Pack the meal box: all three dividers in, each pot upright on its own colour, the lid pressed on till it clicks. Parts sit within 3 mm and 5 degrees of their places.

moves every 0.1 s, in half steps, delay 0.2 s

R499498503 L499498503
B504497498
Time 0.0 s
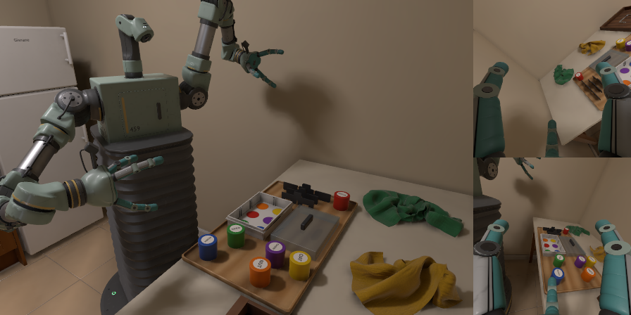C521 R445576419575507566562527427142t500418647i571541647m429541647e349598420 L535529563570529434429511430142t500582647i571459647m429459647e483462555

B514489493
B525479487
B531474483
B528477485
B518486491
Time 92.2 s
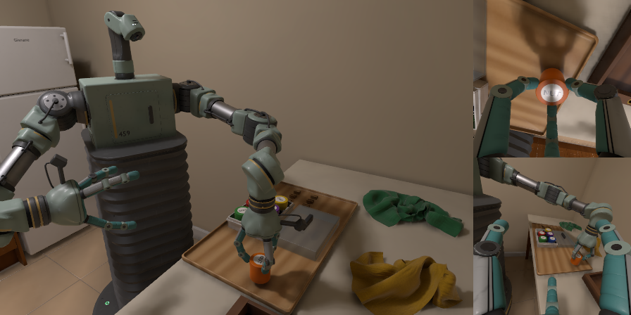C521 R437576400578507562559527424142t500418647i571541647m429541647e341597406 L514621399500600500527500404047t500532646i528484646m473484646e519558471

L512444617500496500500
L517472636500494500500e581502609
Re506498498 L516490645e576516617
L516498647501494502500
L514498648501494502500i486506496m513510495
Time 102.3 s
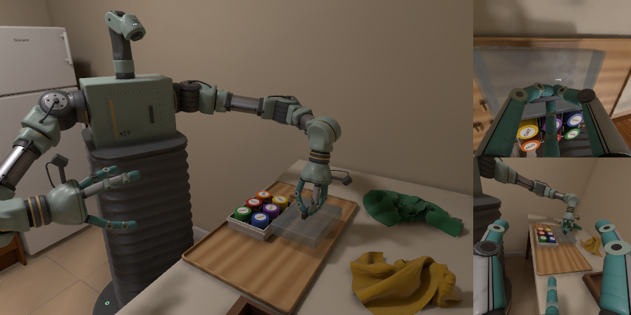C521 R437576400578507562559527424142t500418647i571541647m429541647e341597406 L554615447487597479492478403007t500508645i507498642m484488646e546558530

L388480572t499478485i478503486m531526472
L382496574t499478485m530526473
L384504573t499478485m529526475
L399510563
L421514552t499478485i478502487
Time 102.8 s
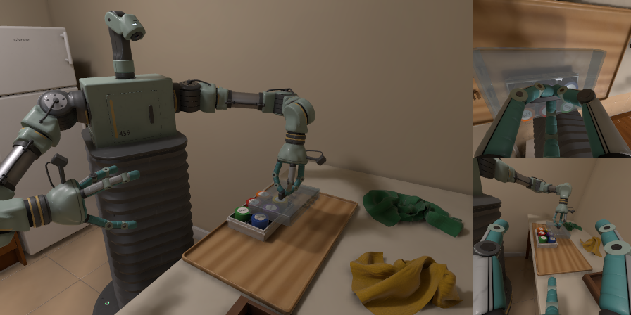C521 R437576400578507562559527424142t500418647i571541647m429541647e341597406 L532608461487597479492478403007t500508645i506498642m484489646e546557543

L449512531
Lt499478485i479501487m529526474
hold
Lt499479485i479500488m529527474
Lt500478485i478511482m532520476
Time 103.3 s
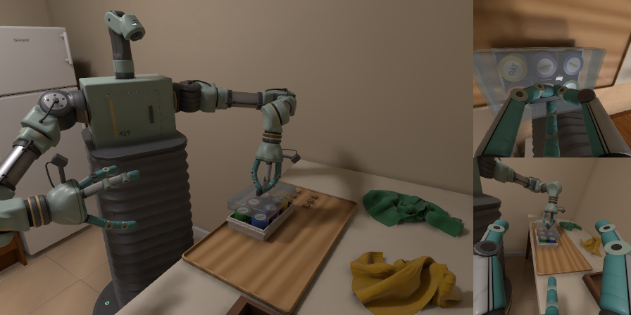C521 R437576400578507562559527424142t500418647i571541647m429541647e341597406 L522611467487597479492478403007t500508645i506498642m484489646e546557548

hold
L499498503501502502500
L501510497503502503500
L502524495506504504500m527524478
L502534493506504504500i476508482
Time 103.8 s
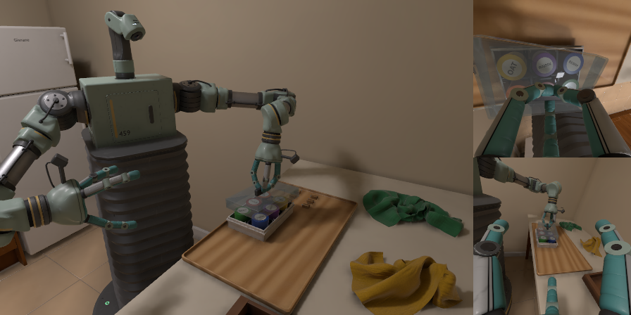C521 R437576400578507562559527424142t500418647i571541647m429541647e341597406 L522611467486597480492479403006t500508645i507501642m488486646e546558548

L501536496m525525478
L500534500i476507482
L498540501i477508483m527522478
L500546500
L500554500
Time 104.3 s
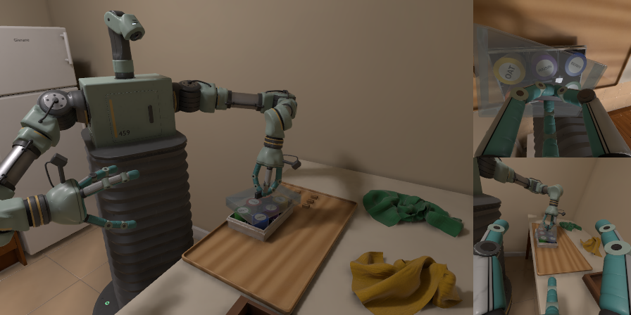C521 R437576400578507562559527424142t500418647i571541647m429541647e341597406 L522614467483597482491480402006t500508645i507502641m488487644e546559546

L499560503
L499566503m526522481
L501572502
L501572502
L506502500500500500500i478507485m526522483
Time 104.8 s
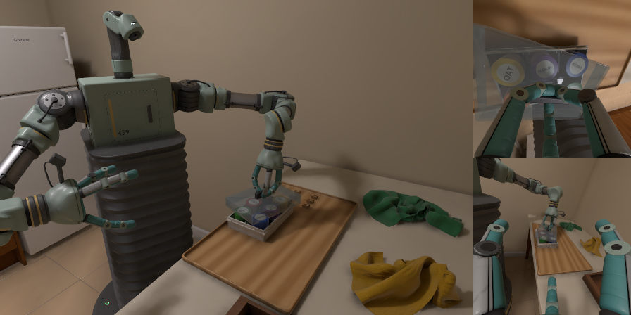C521 R436576400578507562559527424142t500418647i571541647m429541647e341597406 L522616466483597481491480403006t500508644i507502640m488486641e546560546

Lm526522484
L506502498i478506485
R503498501 Lm526522482
hold
L496504508
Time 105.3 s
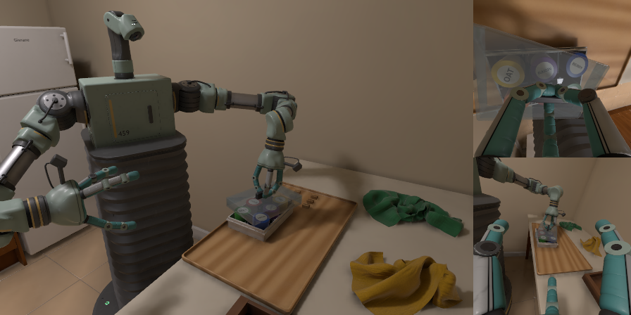C521 R437577400578507562559527424142t500418647i571541647m429541647e341597406 L523615465483597482491480402006t500508645i507502641m489487643e546560546

L496502506
L498502505500500500500t500478485m526521481
L499500503i478505484
L499498503t500479485i479504484
L499496503t500478485i478505484
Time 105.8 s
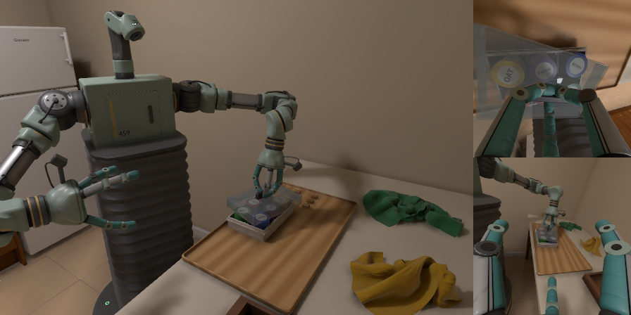C521 R437576400578507562559527424142t500418647i571541647m429541647e341597406 L523615466483597481491480403006t500509645i507503641m489487643e546560546

L504484499500498500500
L514466493499496498500
L540464475499488498500m526522480
L569474456499480498500t500478485i478506484
R498498501 L596490441500472500500t500477485i477506484m525524479
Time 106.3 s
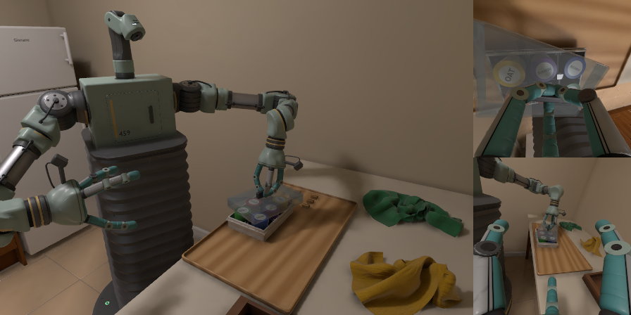C521 R437576400578507562559527424142t500418647i571541647m429541647e341597406 L524613465483597482492480402006t500508645i507503641m490486644e546558545

L607498432500470500500
L613504430500468500500
L613506430499468498500
L596518441499472498500
L571534456499478498500
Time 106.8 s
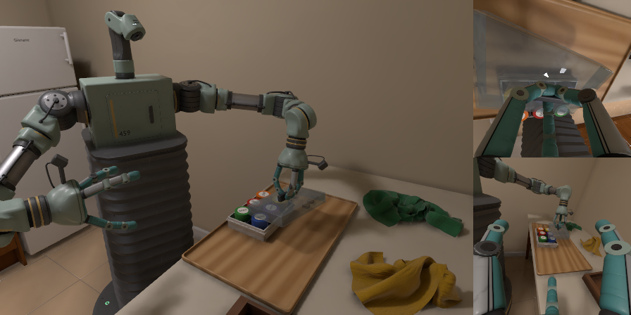C521 R437576400578507562558527424142t500418647i571541647m429541647e341597406 L543612453486597479510480402006t500508645i507503641m490486645e546559534

L542538475499486498500m524525478
L519528489
hold
Li477505485
hold
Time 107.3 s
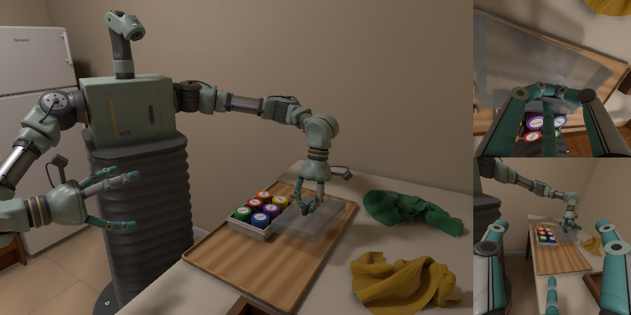C521 R437576400578507562559527424142t500418647i571541647m429541647e341597406 L555618446489597478522480404006t500508645i507503641m490486645e545562528

L498496501
hold
L498504501503498503500m524526477
L499520498508492512500
L499536498515488518500
L499546498517486524500
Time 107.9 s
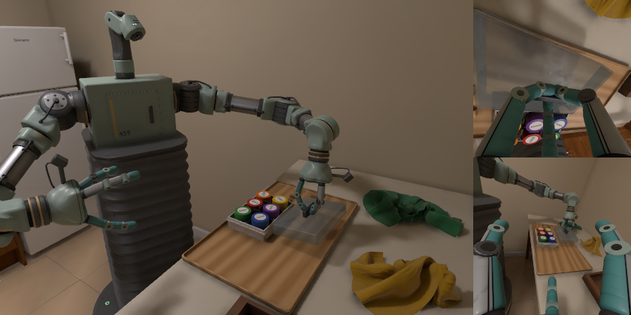C521 R437576400578507562559527424142t500418647i571541647m429541647e341597406 L555619445488597479523482404006t500508645i507503641m490486645e545562527

L499546498516488520500
L499542498
L498530501505496507500
Li477504485
hold
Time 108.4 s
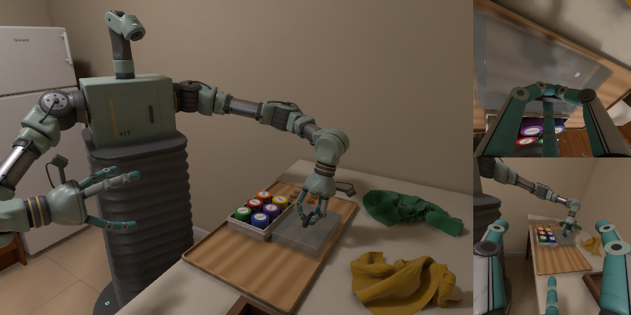C521 R437576400578507562559527424142t500418647i571541647m429541647e341597406 L556628445478596486531494405006t500508645i507503641m490486645e544566519

hold
hold
L498498501t500484490i485505490m520519484
L498500501t500495498i495501498m506506497
Lt500501500i501500500m499500500
Lt500502500i502499500m498499500
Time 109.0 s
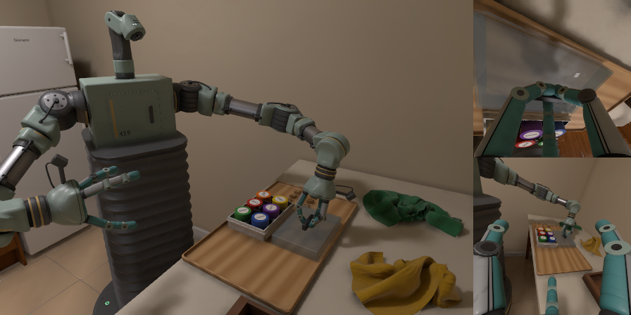C521 R437576400578507562559527424142t500418647i571541647m429541647e341597406 L556629445477596486532494405008t500509646i508503641m490485645e543566519

Lt500503499i502498500m497499500
L499492503t500504499i503496501m496499500
L499470503t500511500i510491503m489498500
L495440504t500511501i514488505m488500501
L484412510501504497500i514486505m492502501
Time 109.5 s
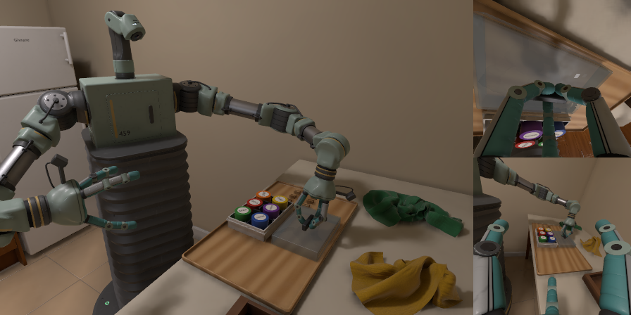C521 R437576400578507562559527424142t500418647i571541647m429541647e341597406 L556629445477596486532494405018t500516645i512500642m484483645e543566519

L469400520502508495500t500504501i507491503m498504501
L441420538502516489500i501494502m502504501
L414450556505522483500i498499500
L395480569506528481500m501501500
L384494575505532479500
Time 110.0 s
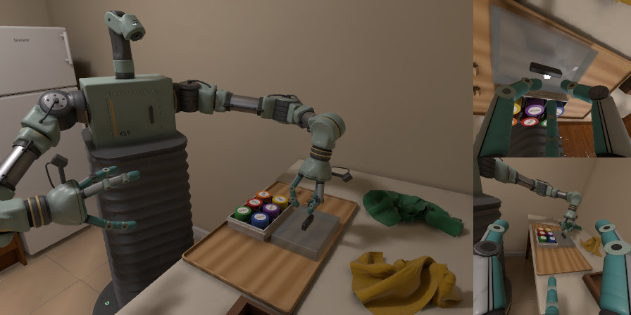C521 R437576400578507562559527424142t500418647i571541647m429541647e341597406 L549614449481598488525493403035t500525647i523486647m478487647e546558526

L383500578508532480500i499501500
L381504578508532480500
L383508578510532481500
L388516574509532482500
L410530557508524487500
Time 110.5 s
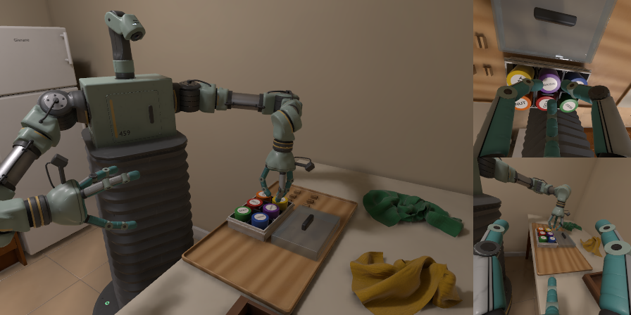C521 R437576400578507562559527424142t500418647i571541647m429541647e341597406 L527614464494600496503496400034t500525647i522487647m478487646e546557535

L438540539506518492500
L466534523
hold
hold
hold
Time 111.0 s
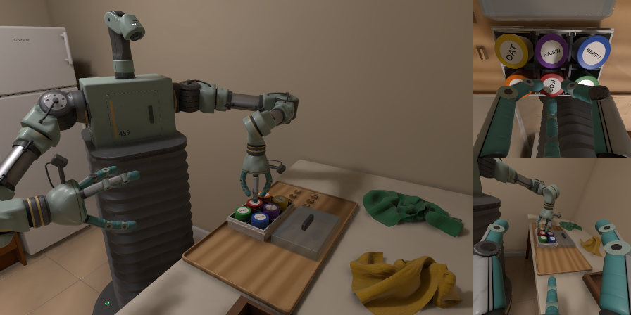C521 R437576400578507562559527424142t500418647i571541647m429541647e341597406 L515620472500600500491500400034t500525647i522487647m478487646e546559535

hold
L498498501
Lt500496500i496502500m503502500
L498504501t500495500i495503500m504503500
L500510500
L500514500t500497499i496503498m504502499
L500514500t500490496i488507494m512507494
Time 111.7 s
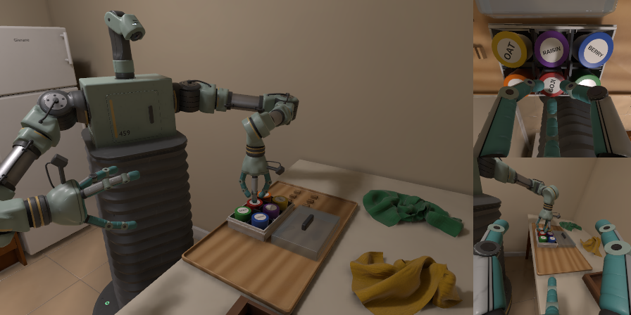C521 R437576400578507562559527424142t500418647i571541647m429541647e341597406 L515621472500600500491500400027t500521647i518489647m481489647e546560535

Lt500499500i500500501m501500500
L499504503t500502501i503498501
Li506497503m495497503
Li503498501
hold
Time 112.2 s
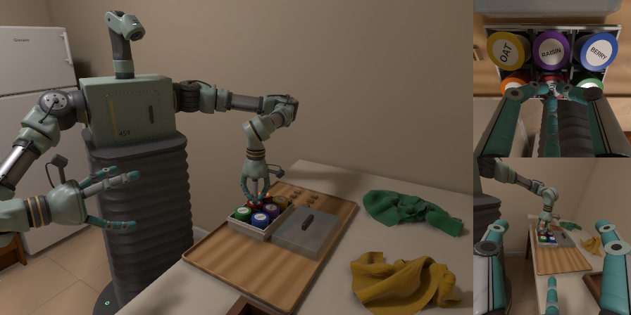C521 R437576400578507562559527424142t500418647i571541647m429541647e341597406 L515623472500600500491500400020t500518646i516491646m484491646e546561535

hold
L499500503
Lt500501501
L499502503
Li502499501m499500501
hold
Lt500502501i502499501
hold
hold
Lt500502500i502498501
Lm498499500
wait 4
L497502503t500501501m499500501
hold
L495500504
L493502505i502498501
L493502505
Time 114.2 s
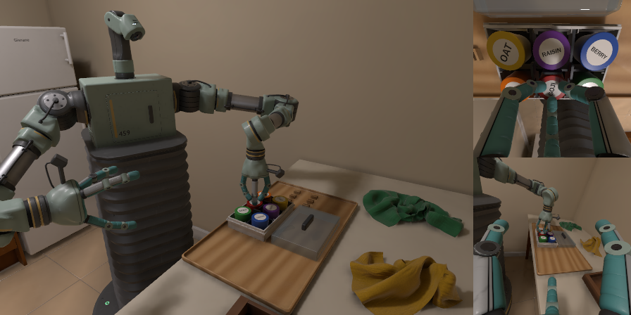C521 R437576400578507562559527424142t500418647i571541647m429541647e341597406 L515623472500600500491500400023t500520647i517490647m483490647e546561535

L493502505
hold
hold
Lt500499500
Li500499501
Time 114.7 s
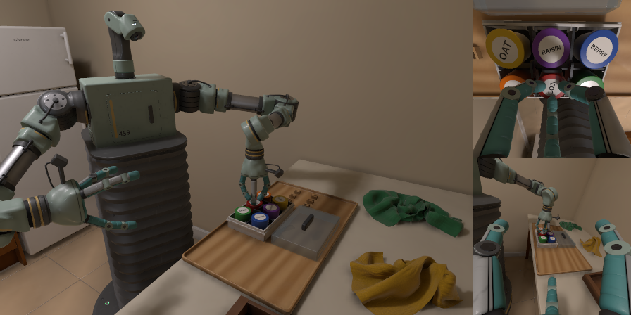C521 R437576400578507562559527424142t500418647i571541647m429541647e341597406 L514623472500600500491500400024t500519647i518489647m483490647e546561535

hold
Li500500501
hold
Lm500499500
Li500500501
L499498503t500505499i504498500m496497500
L499496503t500508499i507496500m494496500
L503494501500498500500i508495500m495497500
L514494493t500503500i507496500
L526494484i502499500
L524494485i499501500
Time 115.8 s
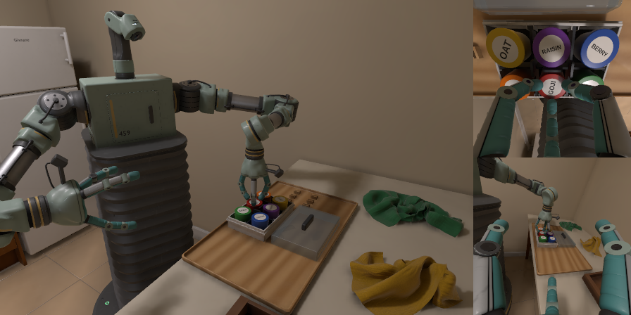C521 R437576400578507562559527424142t500418647i571541647m429541647e341597406 L515623472500600500492500400038t500527646i524486647m478487647e546561535

hold
L505496496
hold
hold
Lm497499500
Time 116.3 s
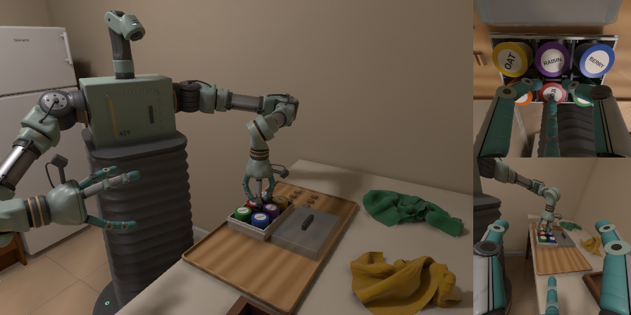C521 R437576400578507562559527424142t500418647i571541647m429541647e341597406 L518622470500600500492500400037t500526646i523487647m477486647e546560535

Lm488493501
Lm486492502
Lm486492502
Lm487492500
Lm488493499
Lm489494498
hold
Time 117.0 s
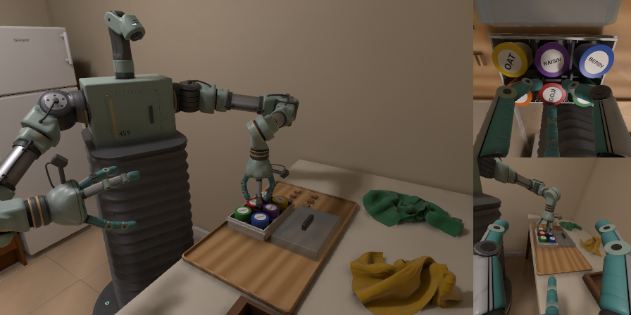C521 R437576400578507562559527424142t500418647i571541647m429541647e341597406 L518622470500600500492500400050t500526646i523487647m460476649e546560535

Lm495498499
hold
Lm499499500
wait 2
L498504501
L497510499
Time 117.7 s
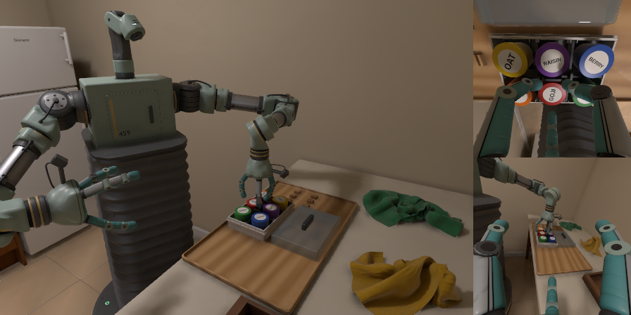C521 R437576400578507562559527424142t500418647i571541647m429541647e341597406 L518622470500600500492500400058t500526646i523487647m450471647e546560535

L497514499
L498516501
hold
L495506504
hold
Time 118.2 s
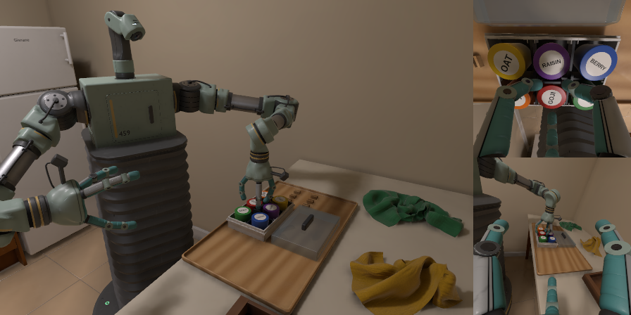C521 R437576400578507562559527424142t500418647i571541647m429541647e341597406 L518625470500600500492500400058t500526646i523487647m450471647e546562534

L493498505
L493498505
L491498505
hold
hold
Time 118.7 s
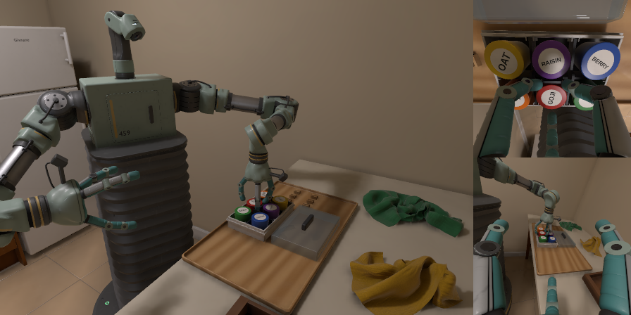C521 R437576400578507562559527424142t500418647i571541647m429541647e341597406 L517626470500600500492500400058t500526646i523487647m450471647e546562534

hold
hold
L497498503
hold
hold
hold
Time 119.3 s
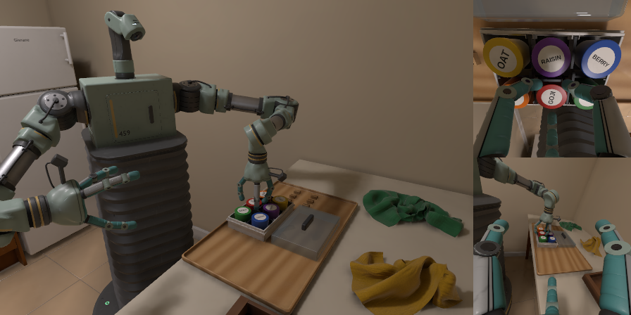C521 R437576400578507562559527424142t500418647i571541647m429541647e341597406 L516626471500600500492500400058t500526646i523487647m450471647e546562535

L499496503
L500492500
L502480499
L502470499
L502472499
hold
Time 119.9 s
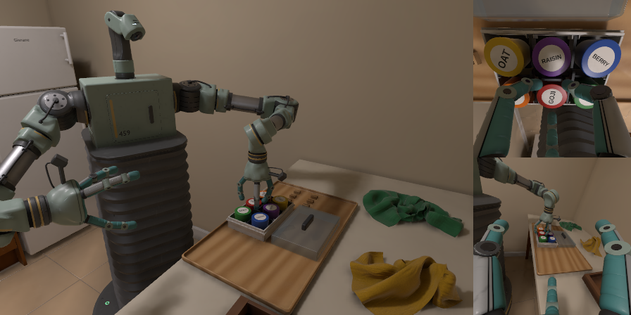C521 R437576400578507562559527424142t500418647i571541647m429541647e341597406 L517624471500600500492500400058t500526646i523487647m450471647e546561535

L498490501
hold
hold
hold
L523496488497500503500t500499501i499500500m503502500
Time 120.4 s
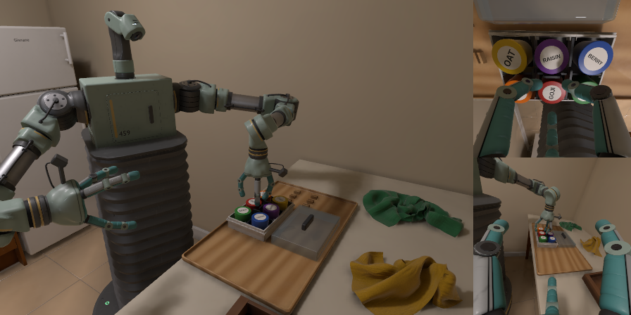C521 R437576400578507562559527424142t500418647i571541647m429541647e341597406 L517622470500600500492500400058t500526646i523487647m450471647e546560534

L549496472493500505500m510506500
L581496452490500508500t500499500
L602496440486500509500m510506500
L614496432482500510500m510506500
L621496429481500511500m510506500
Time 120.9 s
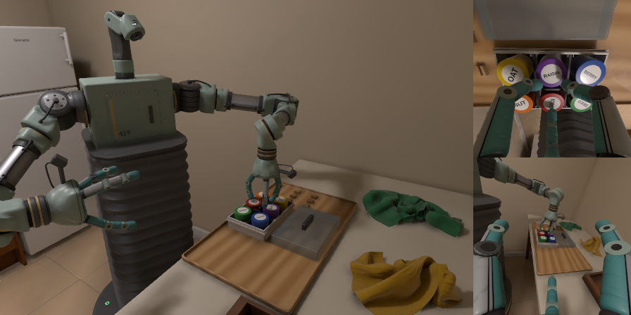C521 R437576400578507562559527424142t500418647i571541647m429541647e341597406 L529621463496600495492495400048t500525647i522487647m461477647e546560535

L621494429481500511500m511506500
L618494431482500510500m511506500
L604494440484500510500t500498500i497502499m503502499
L584494451486500507500t500490497i488507495m510506496
L555496470t500499500i499501500m503502500
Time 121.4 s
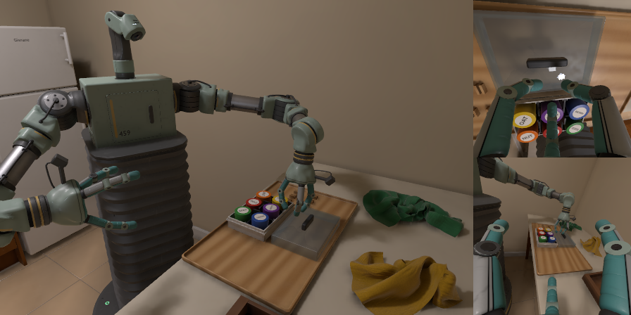C521 R437576400578507562559527424142t500418647i571541647m429541647e341597406 L550621450488598485493484402038t500525646i522487647m473485647e546561529

Lt500503501i503498501m504502501
hold
Li504498501
Lt500501500
hold
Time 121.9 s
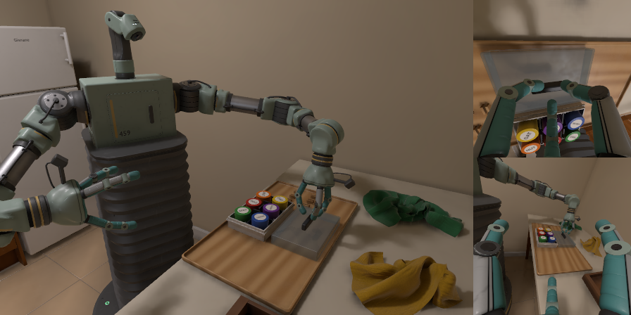C521 R437576400578507562559527424142t500418647i571541647m429541647e341597406 L557621446486597480493479402034t500525647i521487647m478487647e545561525

L496500501
L496512501
L494526502
L495534504
L497534503
L497524503
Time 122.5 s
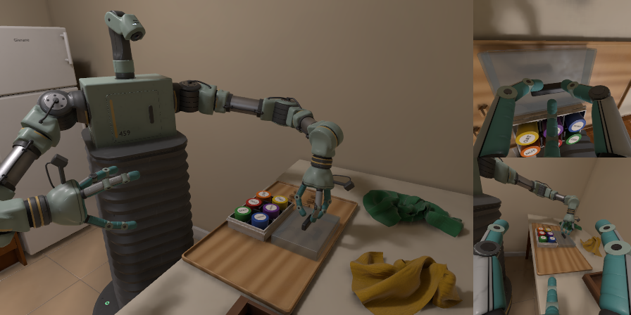C521 R437576400578507562559527424142t500418647i571541647m429541647e341597406 L556624446486597481493479402035t500525647i522487647m478487647e545563525

hold
hold
hold
hold
L498500501t500495500i496502500m504503500
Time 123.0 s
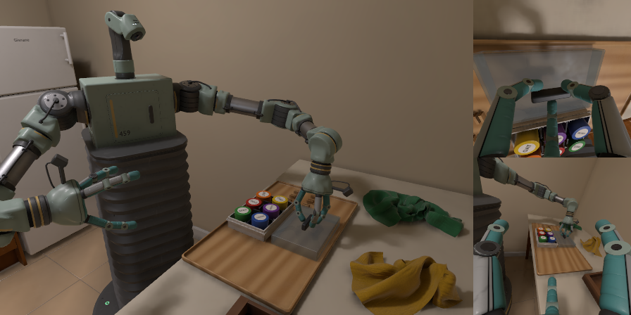C521 R437576400578507562559527424142t500418647i571541647m429541647e341597406 L556627446486597480493479402034t500525647i522487647m478487647e545564525

Lm505503500
L498502501t500495500i495503500m505503500
Lt500495500i495503500m501500500
L498502501t500495500i495503500
L498502501t500495500i495503500
Lt500495500i495503500
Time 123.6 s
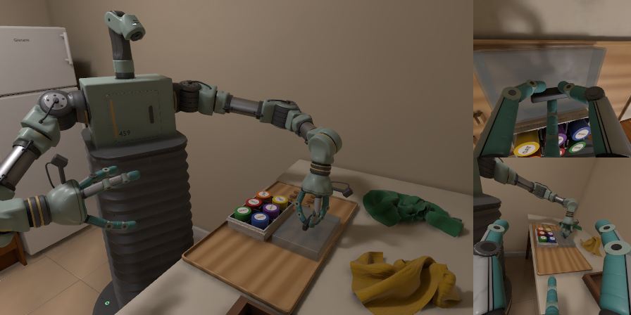C521 R437576400578507562559527424142t500418647i571541647m429541647e341597406 L556628446486597481493479402022t500518647i516491647m482489647e545565525

Lt500495500i495503500
Lt500494500i495503500
Lt500494499i495503499
Lt500494499i494503499
Lt500494499i499501499
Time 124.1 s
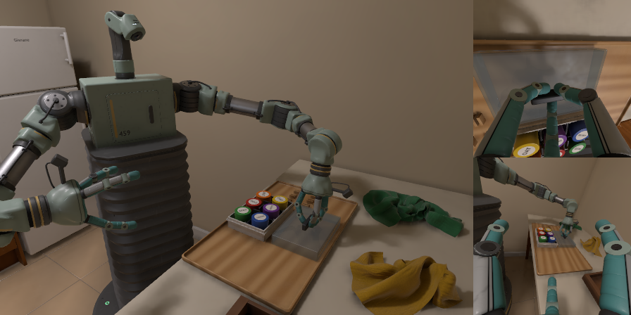C521 R437576400578507562559527424142t500418647i571541647m429541647e341597406 L556629446486597480493479402013t500510647i509495647m480488647e545565525

Lt500496498i494503497m507505497
Lt500487492i483510488m520512490
Lt500479485i473516478m530518480
Lt500482488i477513482m526516484
Lt500484490i479512484m524514485
L499492503
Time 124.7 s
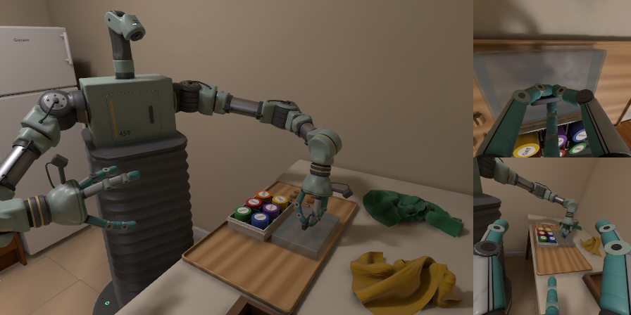C521 R437576400578507562559527424142t500418647i571541647m429541647e341597406 L556629446486597481493480402006t500506645i506497645m482489647e545565525

L499468503
L497440503
L487408507
L474390516i479511484m523515485
L448400533t500483489i478512483m524516484
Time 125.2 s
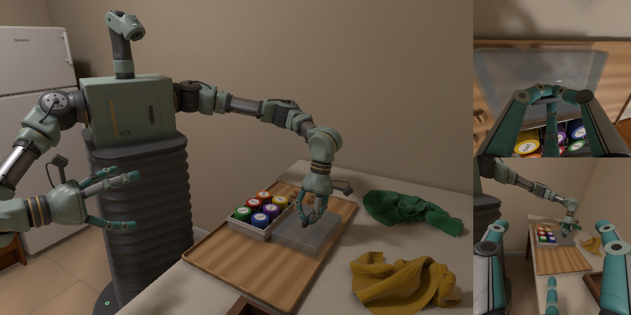C521 R437576400578507562559527424142t500418647i571541647m429541647e341597406 L556622446486597480493479402006t500506646i506497645m483488647e545562526

L420424550500502500500t500480487i475514479m527518481
L398458564t500478485i473515476m530519478
L387482570t500477484i472516475m531519477
L382496574501502502500
L384504573
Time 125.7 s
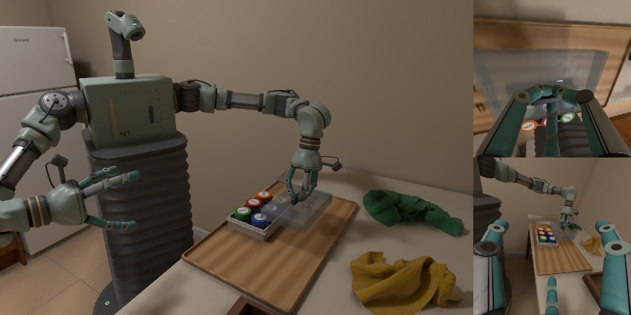C521 R437576400578507562559527424142t500418647i571541647m429541647e341597406 L542609455487597480492479402006t500506645i506498645m483489646e546556537

L399510563
L422514549
L451512530
L474506516
hold
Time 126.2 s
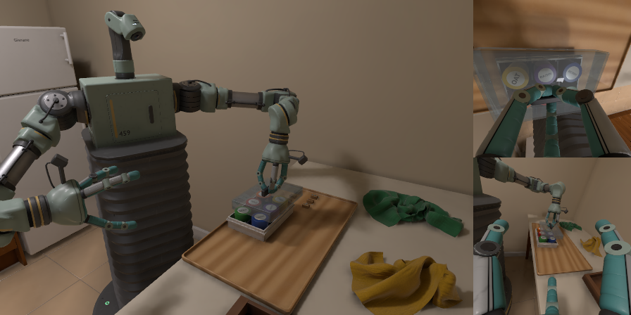C521 R437576400578507562559527424142t500418647i571541647m429541647e341597406 L524611466486597481492479403006t500506645i506498645m483489646e546557547

L495498504
hold
hold
L497502499503496501500
L499508496506492504500
L499516496
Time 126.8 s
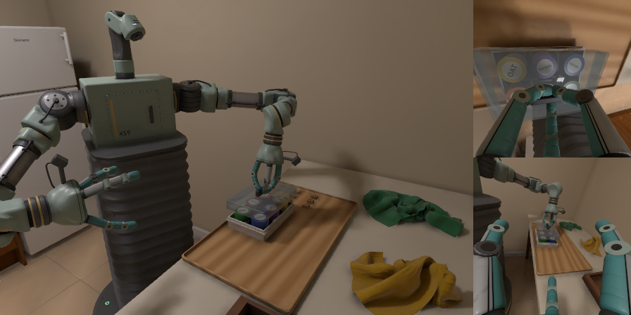C521 R437576400578507562559527424142t500418647i571541647m429541647e341597406 L523612467486597481492479402006t500506645i506498645m483489646e546558547

L499522498
L498526501
L497524503
L497516503
hold
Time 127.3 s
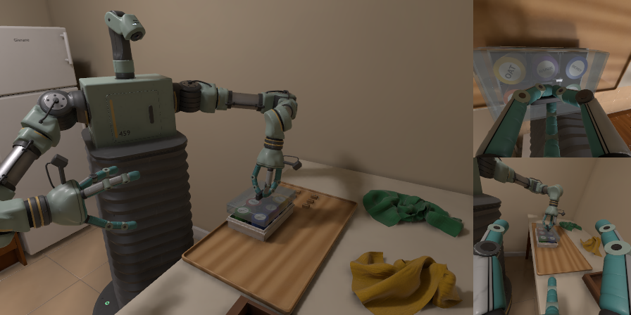C521 R437576400578507562559527424142t500418647i571541647m429541647e341597406 L523616466484597483496482402006t500506645i506498645m483489646e546560546

L498502501
hold
hold
hold
L499500503
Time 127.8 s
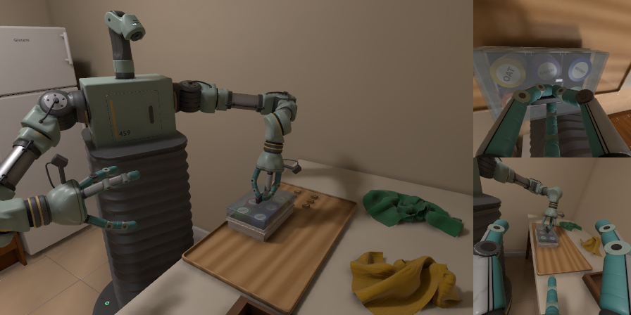C521 R437576400578507562559527424142t500418647i571541647m429541647e341597406 L523618466484597483496482402006t500506645i506498645m483489646e546560546

L499506503502500499500
L499508503
L498510501
L498514501
L498518501
L498522501
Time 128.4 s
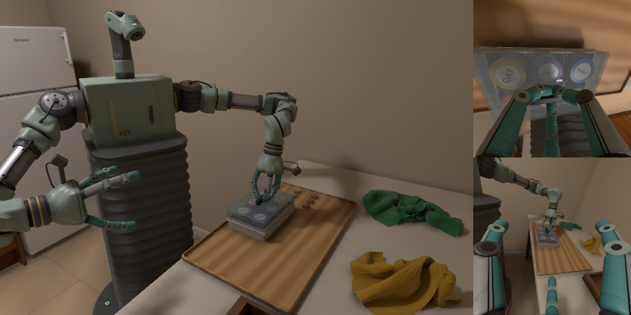C521 R437576400578507562559527424142t500418647i571541647m429541647e341597406 L523620466485597484496483402006t500506645i506498645m483489646e546561545

L499526503
L499532503i472515475
L499536503
L499536503
L499532503
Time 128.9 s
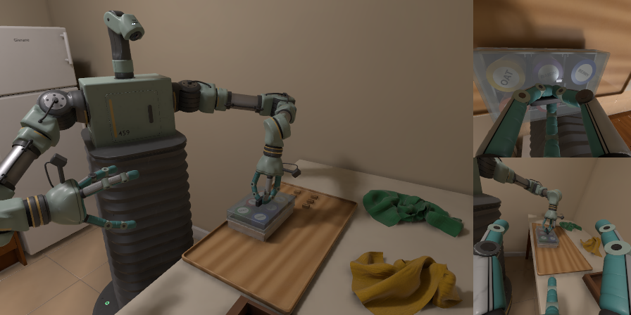C521 R437576400578507562559527424142t500418647i571541647m429541647e341597406 L523622466485597483496482402005t500506645i505498644m483489645e545562545

L498522501m531518479
L498510501
L499500503
L499492503
L499492503i472515476
